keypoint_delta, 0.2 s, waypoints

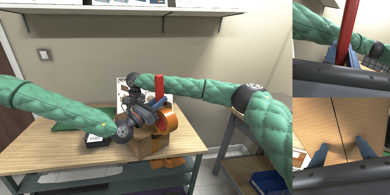R -63 437 672, 0 100 0, -82 0 -57, 69. L 65 248 501, 74 -37 56, 56 -13 -82, 22. Base. Camera 573, 0 44 90, 100 0 0

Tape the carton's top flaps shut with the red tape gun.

R499506500504499502497499498 L493496510487503519511497483 B500500500
